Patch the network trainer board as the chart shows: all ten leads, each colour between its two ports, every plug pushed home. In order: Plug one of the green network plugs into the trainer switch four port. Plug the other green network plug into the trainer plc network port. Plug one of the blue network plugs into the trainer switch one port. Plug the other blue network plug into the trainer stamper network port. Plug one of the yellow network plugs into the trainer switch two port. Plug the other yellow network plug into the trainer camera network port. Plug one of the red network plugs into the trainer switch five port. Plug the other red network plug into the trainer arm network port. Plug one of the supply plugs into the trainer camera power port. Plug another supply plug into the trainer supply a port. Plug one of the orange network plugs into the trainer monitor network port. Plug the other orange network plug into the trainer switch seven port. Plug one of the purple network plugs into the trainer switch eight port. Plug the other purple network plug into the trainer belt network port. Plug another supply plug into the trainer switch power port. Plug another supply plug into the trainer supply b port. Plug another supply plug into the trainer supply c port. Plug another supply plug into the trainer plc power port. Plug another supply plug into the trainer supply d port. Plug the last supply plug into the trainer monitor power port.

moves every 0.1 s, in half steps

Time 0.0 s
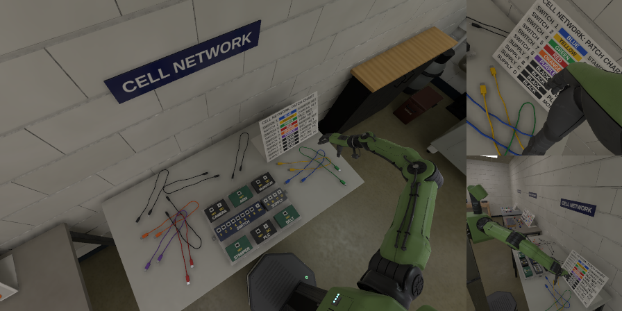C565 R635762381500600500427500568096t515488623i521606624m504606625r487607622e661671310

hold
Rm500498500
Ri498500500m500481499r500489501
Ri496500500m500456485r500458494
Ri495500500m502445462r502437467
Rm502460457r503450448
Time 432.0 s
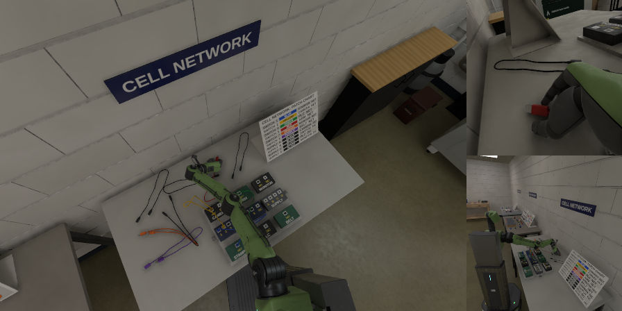C565 R480813388509572569599500487016t516525624i515569625m506543574r490540566e503769309

R500500500
R502500499500502500500
R506498498500504500500
R507498497500506500500t498500500
R506496500
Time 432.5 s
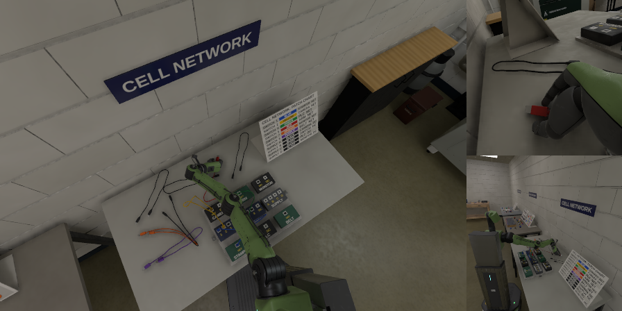C565 R481812388511572569599500485017t515525624i515569625m506543574r490540566e503769309

R504496499500502500500
R502498499t501500500
hold
hold
hold
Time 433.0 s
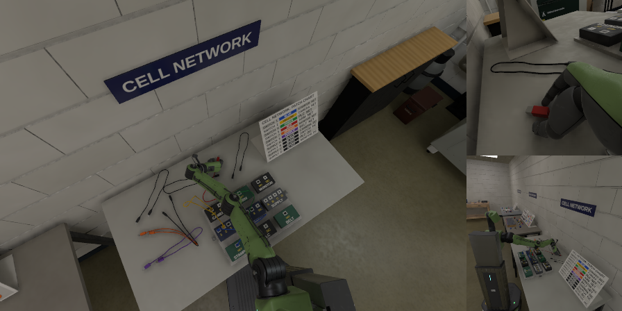C565 R482812388511572569599500484017t515525624i515569625m506543574r490540566e503769309

hold
hold
hold
hold
R506498498499502498500
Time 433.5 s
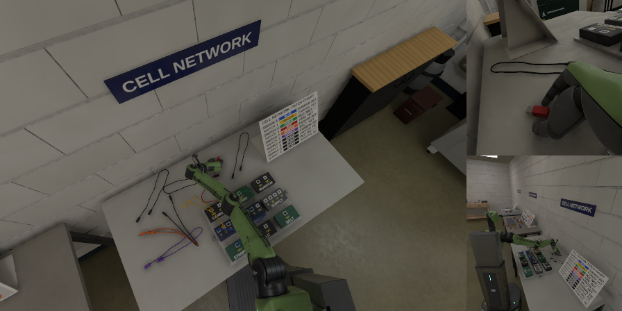C565 R482812388511572569599500484017t515525624i515569625m506543574r490540566e503769309

R510498498501504497500
R508502499
R504506499
hold
R502502499
hold
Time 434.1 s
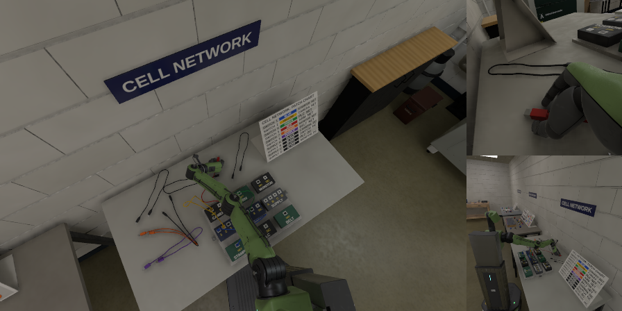C565 R483813387513571569598499482017t516524624i515569625m506543574r490540566e503769309

hold
Rt499504500i500495500
Rt499505500
Rt499505500i500494500
Rt499505500i501494500
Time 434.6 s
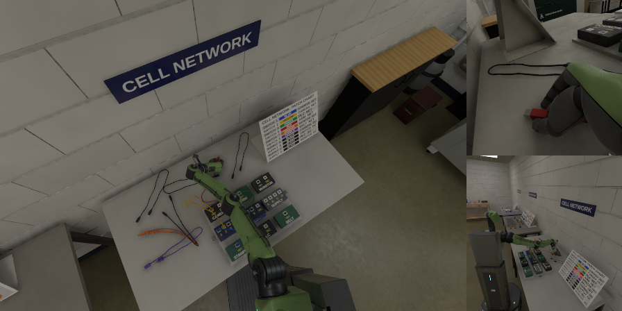C565 R484813387513571569598499482010t516529625i515564626m506543574r490540566e503769309

Rt499505500i501494500
Rt499505500i501494500
Rt498505500i500494500
Rt498503499i500496499
Rt499510496i501491496m500500498r500500499
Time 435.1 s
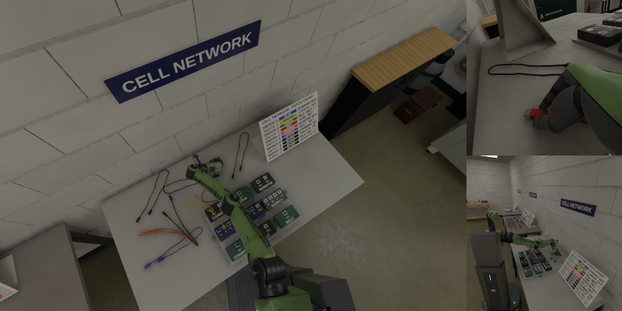C565 R484813387513571569598499482004t516532625i516558626m506543574r490540566e503769309

Rt500516494i503485494m500500497r500500497
Rt500513496i502489496m500500497
Rt499508498i501493498m500500497r500500497
Rm500500497r500500497
Rm500500497
Rm500500497r500500497
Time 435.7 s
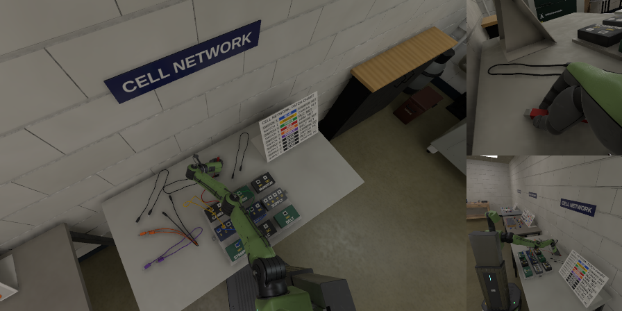C565 R484813387513571569598499482003t517533624i516558626m506544569r490540561e503769309

R499498498t499509497i501491497m500500497
R500488500t500513496i502487495m500500497r500501497
R500476500499502498500t500514496i502486495m500500497
R500462500t501514496m500500497r500501498
R497454499499502498500m500501498r500501499
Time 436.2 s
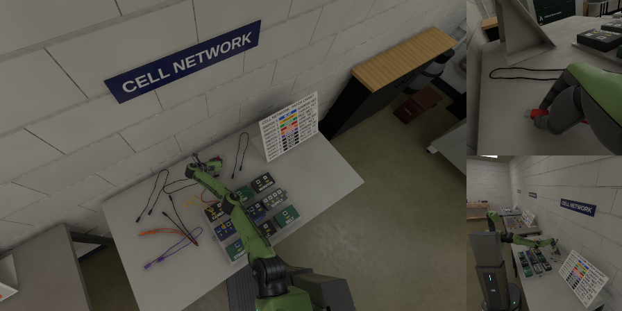C565 R483808388515571568598498481003t516533624i516558625m506544564r490542557e503767310

R494444500503496497500
R485440501506490493500
R472442500508480493500
R460444496512472493500
R455452489514468491500
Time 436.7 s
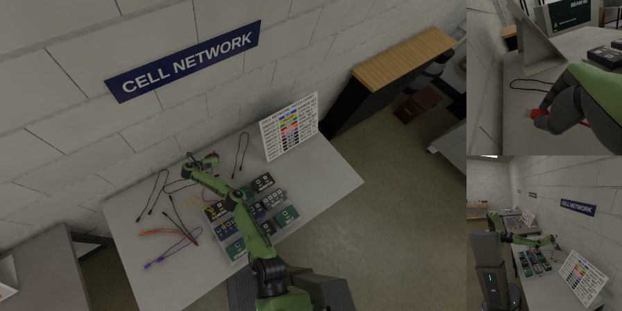C565 R477793388508566574600494494003t516533624i516558625m506545563r490542556e508764313

R453456484512466491500t502514496m500500499r500501499
R448456477512466491500
R446454471512464493500
R446454465510464494500
R447454462509466495500
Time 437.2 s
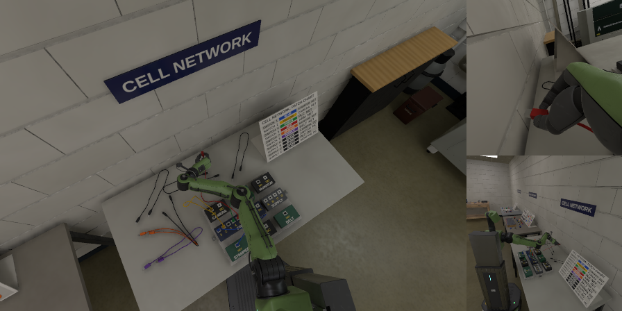C565 R462780381487558581595485526003t516533624i516558625m506545563r490543556e514761316

R448454458509466495500t501517494i503483493
R448454453510464494500t502520493i504480492
R447456450511464496500t501517494i503483493
R448460449509464496500t502520493i503480492
R450466448509464495500t502518493i500482492
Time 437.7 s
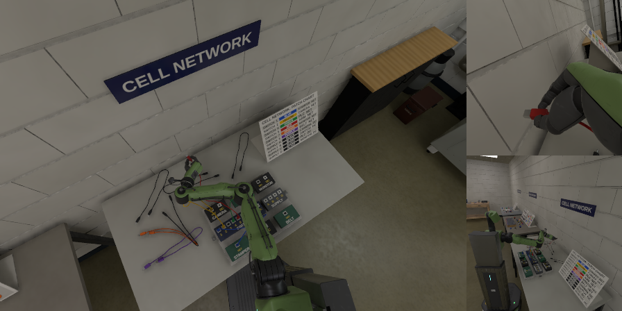C565 R447768368463552577581477554003t516534624i520558626m506545563r490543556e517756319

R452470448509464495500t503515495i499484494
R453474445507464497500t505514496i497486494
R453476445507464497500i502487495
R455482444507464495500t502515495
R455486444507464495500
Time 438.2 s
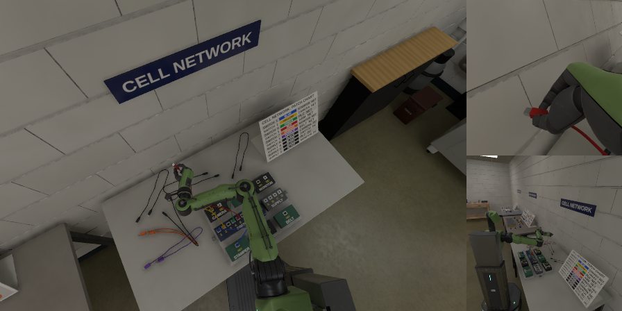C565 R434761353441548565557469576003t518533624i516558625m506545562r490543556e518751320

R457488444507464495500
R458492441506464493500
R460494440506462493500
R460498440507462495500
R462502440504462494500t499514496i502486495
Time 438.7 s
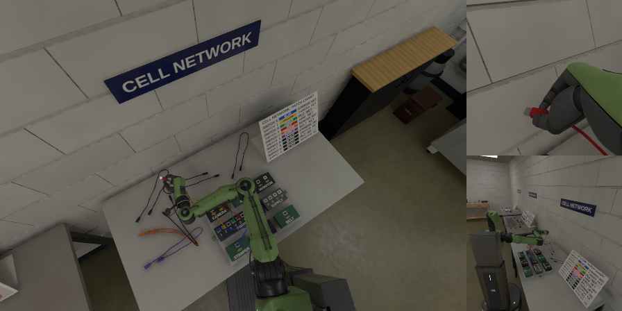C565 R422759336425548545527461588003t518534624i516558625m506545563r490543556e519746321

R464506439504464494500t500517494i503483493
R468510437504464494500t500515495i503484494
R469512437503462492500t501517494i503483493
R471514434503462492500t501516495i503485494
R473518435503464490500t501519494i503482493
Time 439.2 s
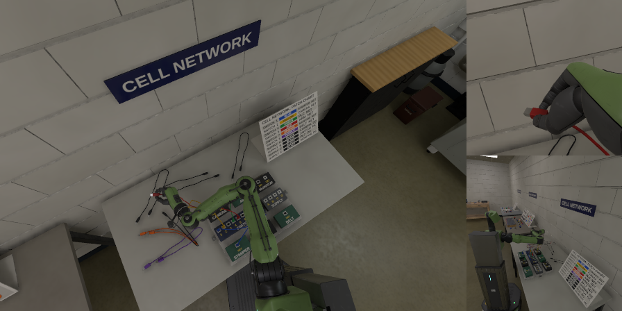C565 R413762318417552519493457590003t517533624i516558625m506545563r490543556e519742322

R476522436501464491500t501522492i503479491
R478524438502462493500t502525490i504476489
R481526439503462492500t503527488i501472486
R485530439501464491500t507529487i498470484
R489534442502464493500t509530486i505471485
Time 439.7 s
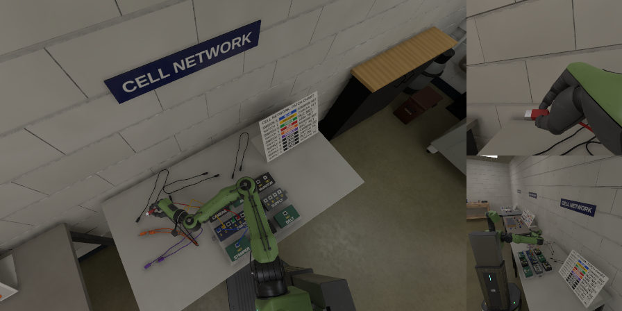C565 R408769301420559492460457581002t514534624i516557625m506545562r490543556e520745322

R489536444502462493500
R494536445500462494500
R499536447500464496500t503529487
R502534448501464497500
R506532453501466497500t499526489i505474488
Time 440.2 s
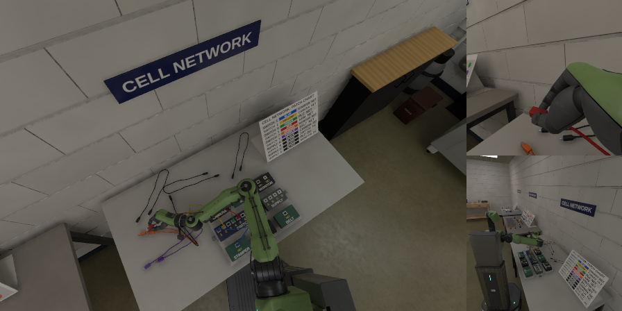C565 R407779285430563466433458561002t520535624i516557625m506545562r490543556e522751321

R504518471502478499500t499527488i505472487
R500506489500492500500t499526489i505474487
Rt498517494i503481492
Rt498512496i502485494
R500498500
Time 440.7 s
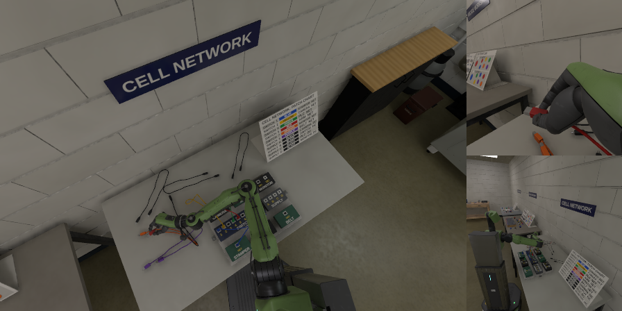C565 R408781281434563460427459554003t518534624i516558625m506545562r490543556e523753321

hold
Rt500514495i502486495
hold
R500500500
hold
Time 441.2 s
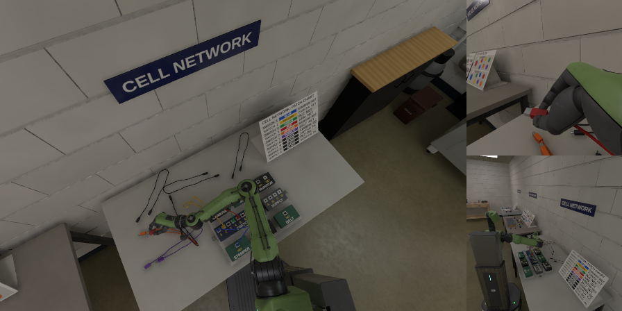C565 R408781281434564460427459555003t517533624i516558625m506545562r490543556e523752321

hold
hold
hold
hold
hold
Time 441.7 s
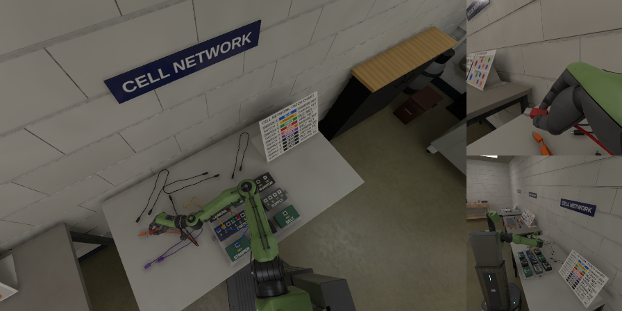C565 R408781281434564460427459555003t517533624i516558625m506545562r490543556e523752321

hold
hold
hold
hold
B500500498
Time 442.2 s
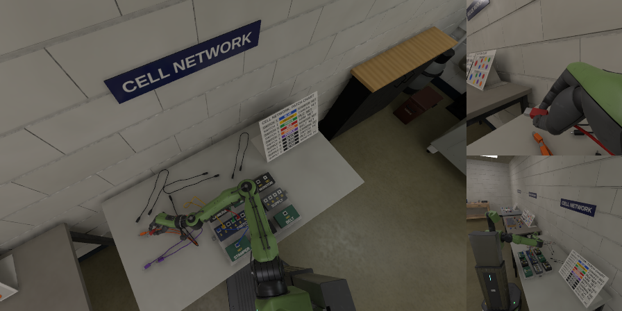C565 R408781281434564460427459555003t517533624i516558625m506545562r490543556e523752321

B500500488
B500500472
B500500455
B500500443
R501500502t499514496 B500500435
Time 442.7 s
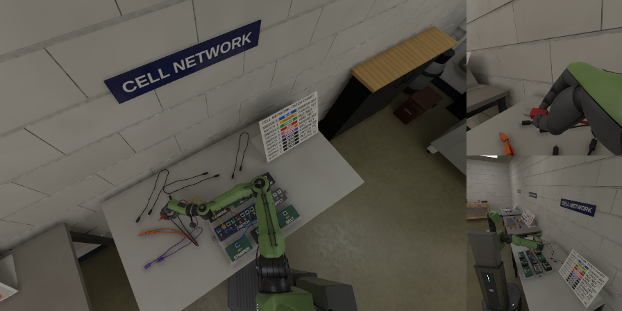C565 R422781302429564470436459565003t517533624i516558625m506545562r490543556e538752325

R501500502 B500500431
B500500432
B500500437
B500500446
B500500459
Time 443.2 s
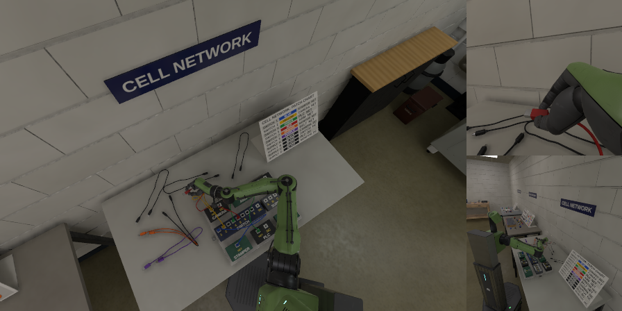C565 R450781332424564487453459578003t515533624i516558625m506545562r490543556e569752326

B500500474
R499498499t502514496
hold
R500500497
hold
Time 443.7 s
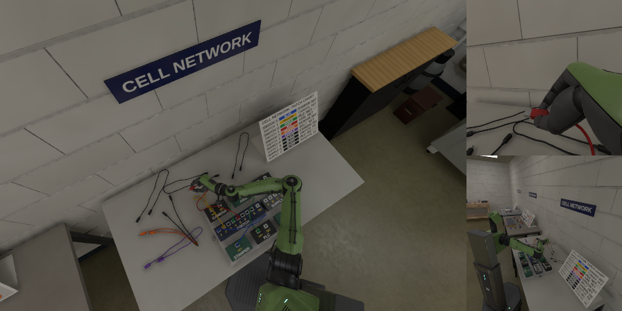C565 R453781334424564490455459579003t515533624i516558625m506545562r490543556e574752326

hold
hold
R500498500
R500492500e500492500
R500482500e500484500
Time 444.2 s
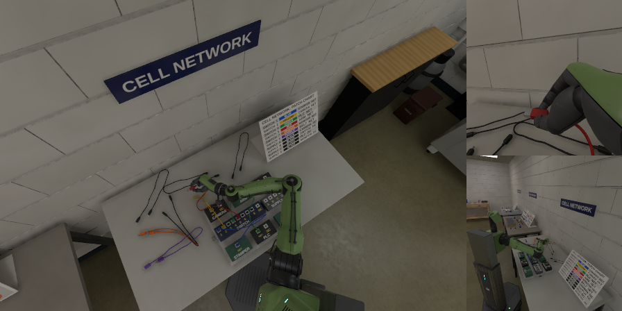C565 R453780335424564490455459579003t515533624i516558625m506545562r490543556e574751326

R501474499e500476500
R501468499e500468500
R499460499e500462500
R500454500t503514495e497448503
R500446500e497436506
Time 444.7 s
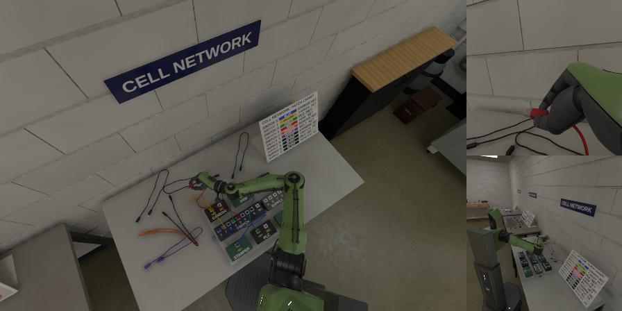C565 R453769335424564490455459579003t516533624i516558625m506545562r490543556e574741326

R501450499e497444503
R501454499e500454500
R501454499e500454500
R500456500e500456500
R500458500e500458500
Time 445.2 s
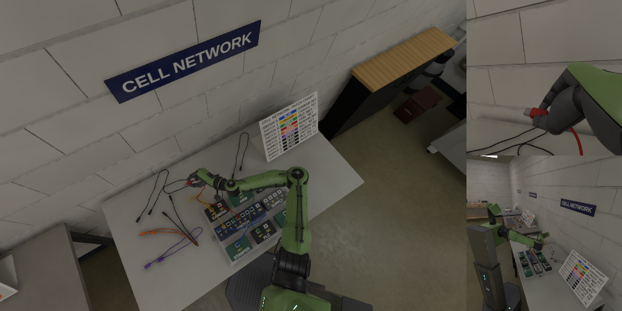C565 R453756334424564490455459579003t517533624i516558625m506545562r490543556e574727326

R500456500e500456500
R501454499e499454501
R501454499e500454500
R501454499t500514496e500454500
R500454500e500454500
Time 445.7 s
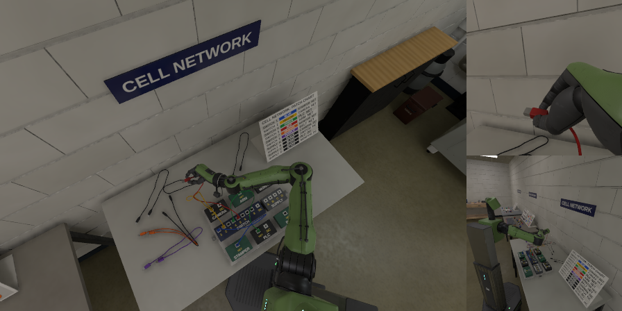C565 R453744334424564490455459579003t517533624i516558625m506545562r490543556e574714326

R500454500e500454500
R500454500e500454500
R501456499e500456500
R501456499e500456500
R500456500e500458500
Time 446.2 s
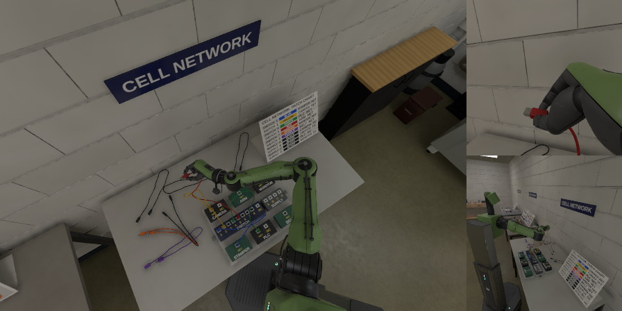C565 R453731334424564490455459579003t517533624i516558625m506545562r490543556e574702326

R500454500e499454501
R500456500e500456500
R501456499e500456500
R501456499e500456500
R501456499e500454500
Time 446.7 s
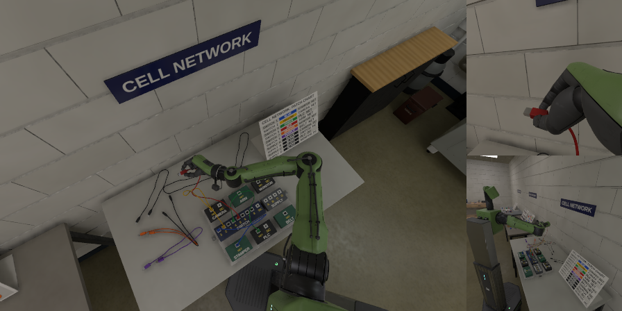C565 R453719334424564490455459579003t517533624i516558625m506545562r490543556e574690326

R500454500e500454500
R500454500e500454500
R500456500e500458500
R501464499e503470497
R501472499e503480494
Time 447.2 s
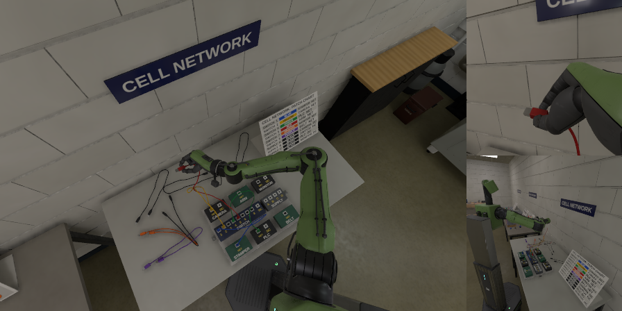C565 R453708334424564490455459579003t517533624i516558625m506545562r490543556e574679326

R500480500e501486499
R500488500e500490500
hold
hold
hold
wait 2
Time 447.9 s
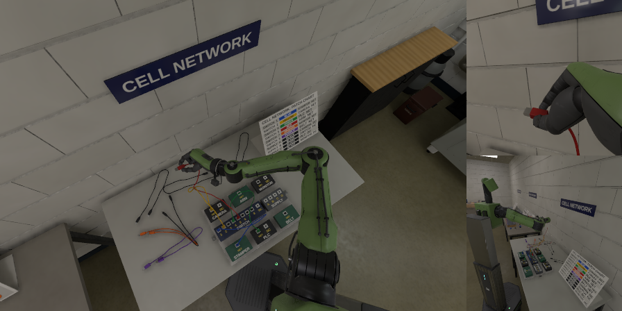C565 R453706334424564490455459579003t517533624i516558625m506545562r490543556e574677326

hold
hold
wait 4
R500522477501488499500
R502544453501474499500
R505554439500466500500
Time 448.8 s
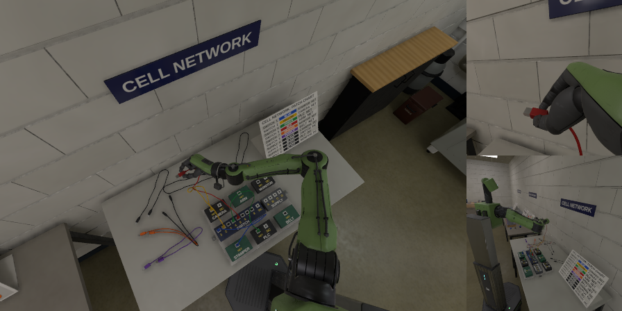C565 R454712328426564481445459573003t517533624i516558625m506545562r490543556e575681324

R511556431501464501500t500516495i503484494
R518556424503464503500
R522554420504466504500t500519493i503481492
R529552418506468506500t501522492i504478491
R536550417506472506500t502524490i505475488
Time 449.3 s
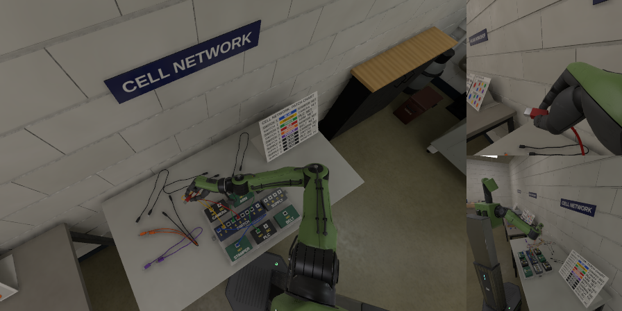C565 R460727306433563461427453551003t516534624i516558625m506545562r490543556e581695317

R542546417504474504500t502527489i505473487
R546542418504476504500t503530487i506471485
R550540420507480504500
R555538419507482504500
R559534420506484503500
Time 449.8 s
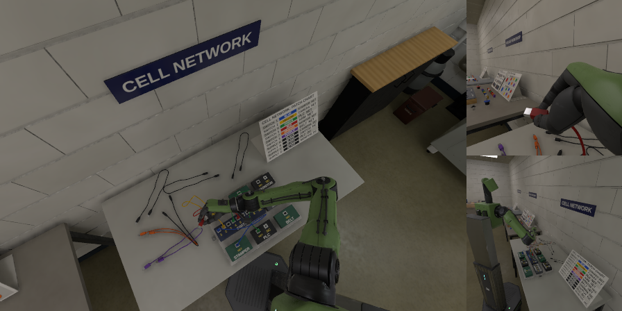C565 R474739283438562452422447533002t516534624i516557625m506545562r490543556e591704307

R562532426507486504500
R567538443511484506500
R567546468517482506500
R549552519518482507500
R530552568518484507500
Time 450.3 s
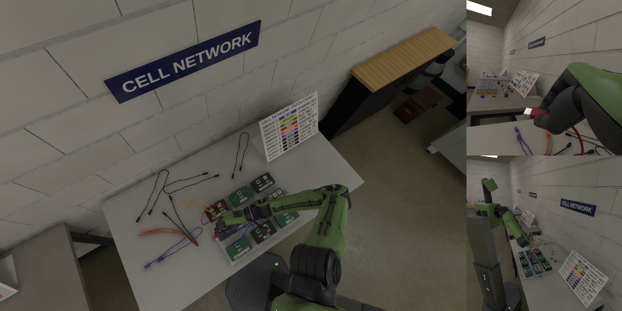C565 R489751277440565452422439514002t516534624i516557625m506545562r490543556e601704300

R523548592520486506500t502526489i505473487
R524542594520490503500t503528488i506472486
R532540589521494502500t503529487i506471485
R539538585521498502500
R543538581521500502500
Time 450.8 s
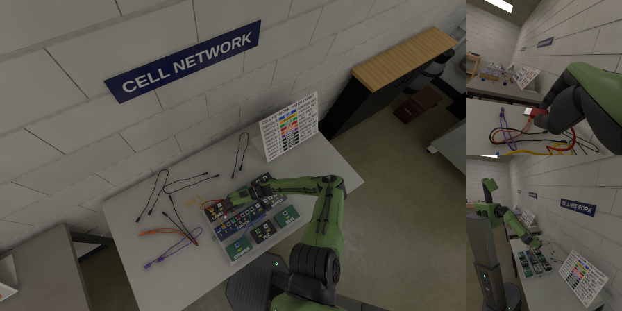C565 R498762302441571461424436497002t516534624i516558625m506545562r490543556e597699307

R546536581523500500500
R546536578524502499500
R545536571524502499500t502522492i504477490
R535534556530504499500t502519493i504480492
R525534543535504496500t501513496i502486495
